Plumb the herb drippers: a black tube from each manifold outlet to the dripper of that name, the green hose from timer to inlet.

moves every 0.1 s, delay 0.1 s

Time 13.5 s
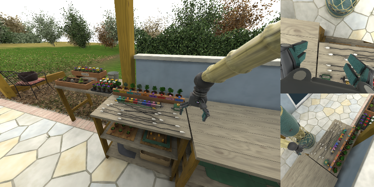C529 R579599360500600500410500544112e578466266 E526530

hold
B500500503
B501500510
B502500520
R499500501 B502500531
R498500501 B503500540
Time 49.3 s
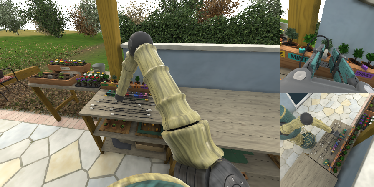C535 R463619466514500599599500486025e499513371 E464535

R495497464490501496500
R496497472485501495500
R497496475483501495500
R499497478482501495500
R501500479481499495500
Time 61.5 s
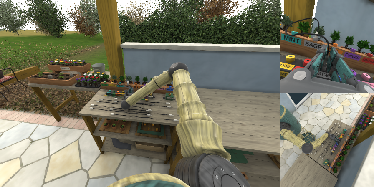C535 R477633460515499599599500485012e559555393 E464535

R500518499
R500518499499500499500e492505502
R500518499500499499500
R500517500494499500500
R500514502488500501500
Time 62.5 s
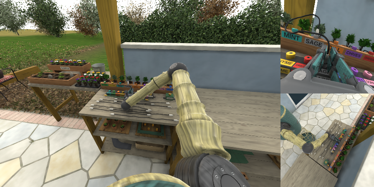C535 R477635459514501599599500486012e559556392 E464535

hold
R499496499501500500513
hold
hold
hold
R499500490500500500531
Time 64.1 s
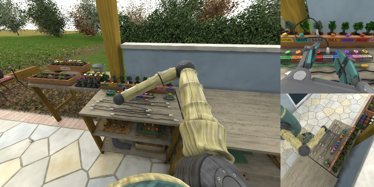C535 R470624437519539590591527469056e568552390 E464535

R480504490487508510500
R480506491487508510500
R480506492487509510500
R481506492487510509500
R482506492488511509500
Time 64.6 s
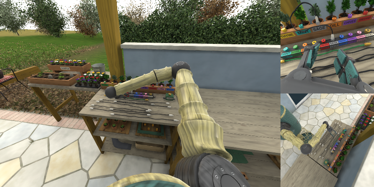C535 R460627432522562575580533449056e561554392 E464535

R482506494488511509500
R483506496488511508500
R485506499489512508500
R486506502489513509500
R488506505489513509500
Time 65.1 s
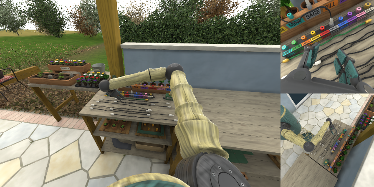C535 R450630430524581553560530426056e553558394 E464535

R491506506490513508500
R492505507491513508500
R493504508491513508500
R495504508491513508500
R496503509491514509500
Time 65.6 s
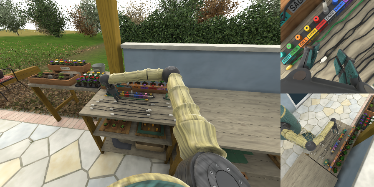C535 R445633433521593530534522409056e550563395 E464535

R497503509492514509500
R497503508492514509500
R496503508492514509500
R497503508493514509500
R497504511493514508500
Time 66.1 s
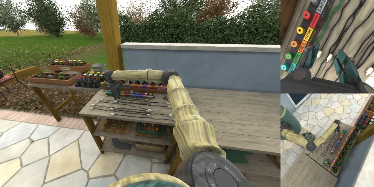C535 R443635438510599510505509401056e550568395 E464535

R496504516494512507500
R495505515496508505500
hold
hold
hold
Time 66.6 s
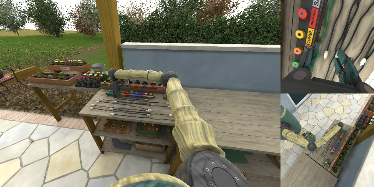C535 R441638445501600499487499401056e550571395 E464535

hold
R498517500500500500467e500512500
R497531499e499517500
R498529499
R499515499
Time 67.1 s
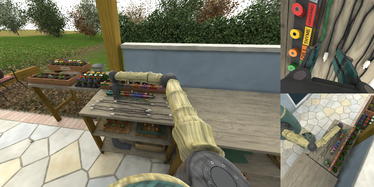C535 R440644444500600500487500401038e549575395 E464535

R500506498
hold
R500504499500499500500
R500503499500499500490
R500504499500500500490
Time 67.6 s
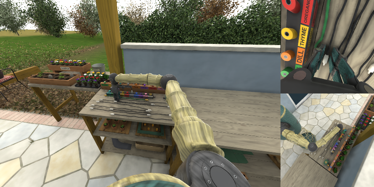C535 R440648445500600500487500401023e549577396 E464535

R500504500500500500490
R500503500500500500493
R500503500500500500493
R500503500500500500494
hold
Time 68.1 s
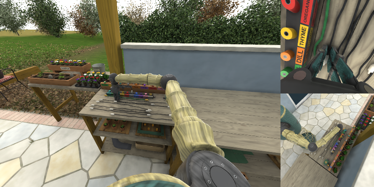C535 R440648445500600500487500401012e549577396 E464535

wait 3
R501489500502498497500
R502476500505495494500
R503472500507492491500
R505477500508490489500
R508482501509490488500
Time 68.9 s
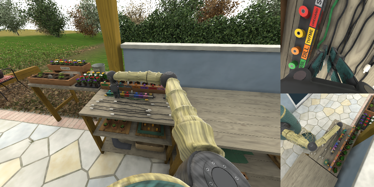C535 R442639445509599508497509400012e547569396 E464535

R512484502509490487500
R514483502509489487500
R516484502509489488500
R517486502509490488500e506489498
R518487503510490488500
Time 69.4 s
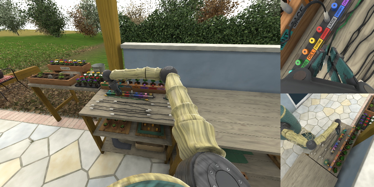C535 R448631446526593527518523404012e547561395 E464535

R518487503510490487500
R518486502509490487500
R518486502509489488500
R518487503509489488500
R518487503509490488500
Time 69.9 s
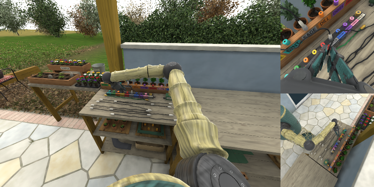C535 R459623448539578549543532416012e551554393 E464535

R517487502509490488500
R517486502509490488500
R518486502509490488500
R518487502509490488500
R517487502510490487500
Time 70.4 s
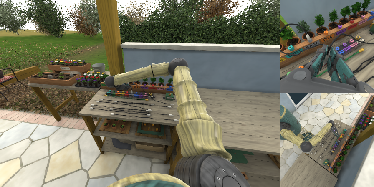C535 R469616449542558569566532432012e558548391 E464535

R517487503510490487500
R517487505509489488500
R516488508509489488500
R515489510509490488500
R512492513509490488500
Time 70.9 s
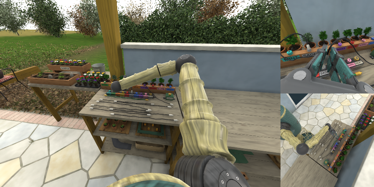C535 R478609452537535586585525454012e567543388 E464535

R510493515510490488500
R507496517510489488500
R505498518509489488500
R503499519509489488500
R502499522509490489500
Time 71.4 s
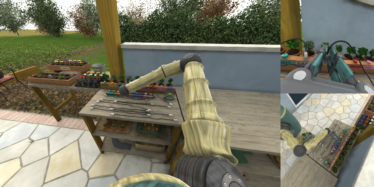C535 R484606461524511596596510475012e572541386 E464535

R503500531506493493500
R505501538502497497500
R504502529500499499500
R502500515
hold
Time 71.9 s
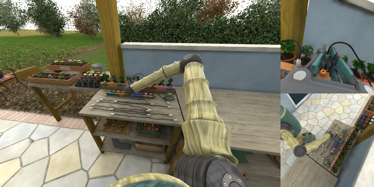C535 R486607478514500599599500486012e573542386 E464535

hold
hold
R499500500
hold
hold
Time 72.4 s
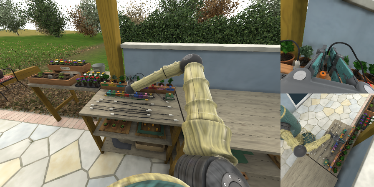C535 R486607479514500599599500486012e573542386 E464535

hold
R504516498
R507531497
R506527501
R502513506
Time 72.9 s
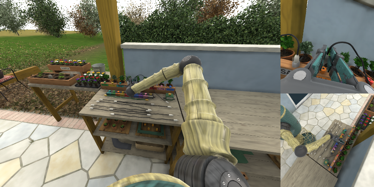C535 R488614478514500599599500486012e572545388 E464535

R501504505
R502502502
R501502502
R498502502
R498506501
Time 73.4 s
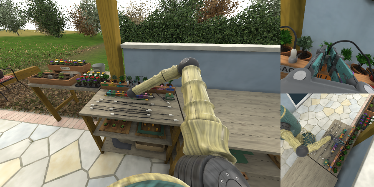C535 R489618480514500599599500486012e571547388 E464535

R499511500
R500515500
R499518500
R499519500499499500500
R498518500500499499500
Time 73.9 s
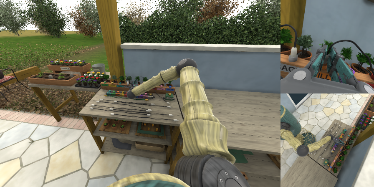C535 R488620481515497599599500485012e569549390 E464535

R499517501494499500500
R499515503489499502500
R499506502493499502500
R499499500499499500500
R498498499501500500500
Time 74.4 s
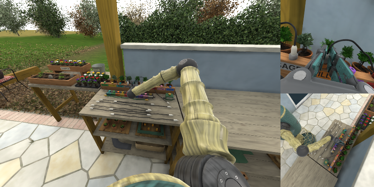C535 R488620481514501599599500486012e570549390 E464535

R499498500501500500500
hold
R499498500
R499498500501500500513
hold
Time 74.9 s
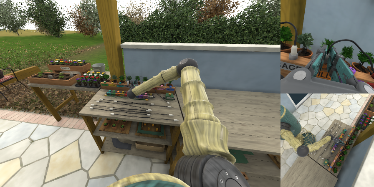C535 R489620480514500599599499486012e570549389 E464535

hold
hold
R500499495
R497498476
R493496455
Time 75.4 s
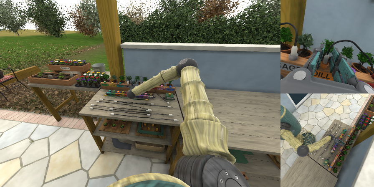C535 R489620480514500599599500486025e570548389 E464535

R492495446
R492495446499501500531
R493495453494505499500
R495495459488509498500
R500495462485511498500
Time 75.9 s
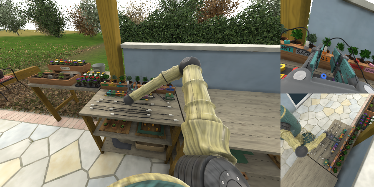C535 R485618454517504598599499483041e572545388 E464535

R508496465485512499500
R520499471485512500500
R530503477484511500500
R537505481483509502500
R539506483482508503500
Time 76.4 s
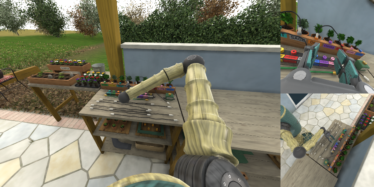C535 R493617436536530588593490465056e578543385 E464535

R541507484482506504500
R542507484482504504500
R544507483482501505500
R543507483482498506500
R541506484483495505500
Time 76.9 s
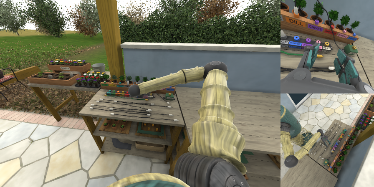C535 R515621427539560569591484462056e607550374 E464535

R539506485483493505500
R536506486484491505500
R534505486486490504500
R532505487487489504500
R529505488487488503500
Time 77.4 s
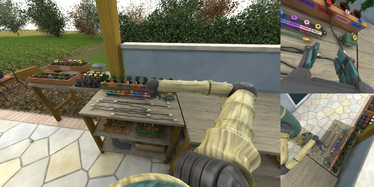C535 R538625418521584550598485484056e642579348 E464535

R522504491490490502500
R516503495493492501500
R513502496494493500500
R512501496494493500500
R511502497494493501500
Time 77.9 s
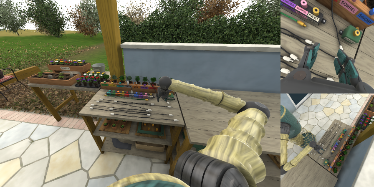C535 R549627414510592538599488504056e649593336 E464535

R511502500494493501500
R511503501494493500500
R510503501495493500500
R509502502495493500500
R508502504495493500500
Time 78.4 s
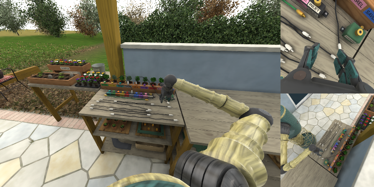C535 R554628414504595529598490518056e651597332 E464535

R507502505495492500500
R507503505494492500500
R507502504494492500500
R505502505495493499500
R504502506495493499500
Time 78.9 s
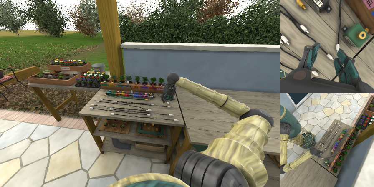C535 R559630417500598518593494535056e651597333 E464535

R504502506495492500500
R505502506495492500500
R504502505495492499500
R503502505495492499500
R504502507496492499500
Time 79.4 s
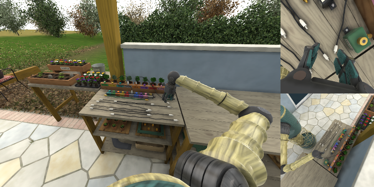C535 R561632420499600509588497548056e650595335 E464535

R507504511495492498500
R510505515494492498500
R506503511497494499500
hold
R499499499500500500500
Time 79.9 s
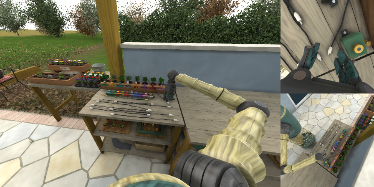C535 R565634426500600500580500560056e647589338 E464535

hold
hold
R498498498
hold
R497498498
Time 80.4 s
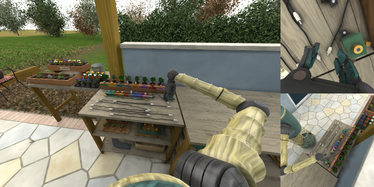C535 R564634425500600500580500560056e645589338 E464535

R497498497
hold
hold
hold
R499513505500498500467
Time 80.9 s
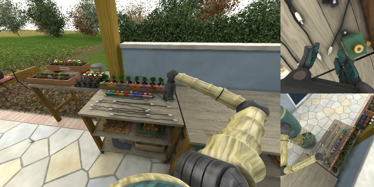C535 R563633424500600500580500560056e645589338 E464535

R500525510500496500500
R501529509500496500500
R501526506
R501519502501499500500
R501511500
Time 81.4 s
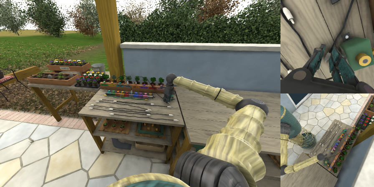C535 R564644429500600500577500564023e645587340 E464535

R500508499
hold
hold
R500499499500500500477
hold
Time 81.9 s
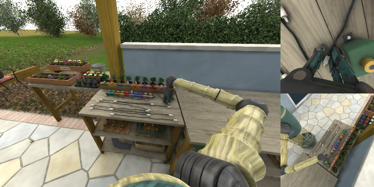C535 R565648429500600500576500564023e646588340 E464535

hold
hold
hold
hold
hold
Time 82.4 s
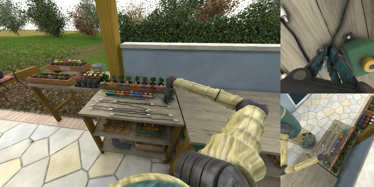C535 R564648429500600500577500564012e645588340 E464535

hold
R499500500
hold
hold
hold
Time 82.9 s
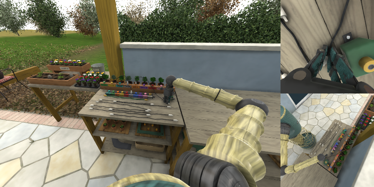C535 R564648428500600500576500564012e644588339 E464535

R496481500503501501500
R490464501507503502500
R474467502512505504500
R459478505515507504500
R449486507517507505500
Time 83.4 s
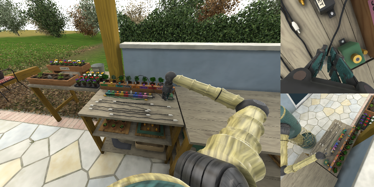C535 R553635430496599517581493558012e643587340 E464535

R445492506517507505500
R445494505517507505500
R445494506517506506500
R445495507517506506500
R446496508518507506500
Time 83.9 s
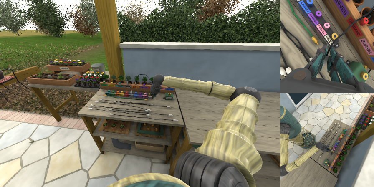C535 R526631433493589545588485544012e637575349 E464535

R447496508517507506500
R448496508517507506500
R449496509517507505500
R450497509517506505500
R448496508517506505500e443481533
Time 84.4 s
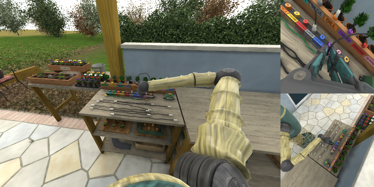C535 R496628440494567574595482525012e612554371 E464535

R446493506517507505500e439485532
R446494506517507505500
R446494507517507505500
R446494507517507505500
R446494506517507505500
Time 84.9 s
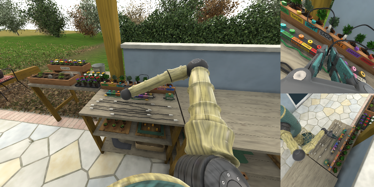C535 R470625444499543590599486508012e583548385 E464535

R447493505517507505500
R447493506517506505500
R450495510517506505500
R455496517517507505500
R471499530514506503500
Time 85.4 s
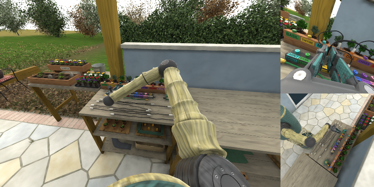C535 R441621449509512599600495491012e543551393 E464535

R488502538510504502500
R499501530
R502500516502500500500
hold
R501499501
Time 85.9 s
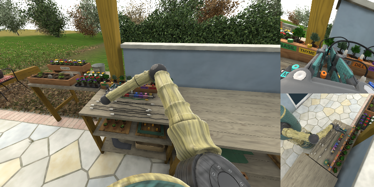C535 R436622463514499599599500486012e528558393 E464535

R502500501
hold
hold
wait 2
R501500500
hold
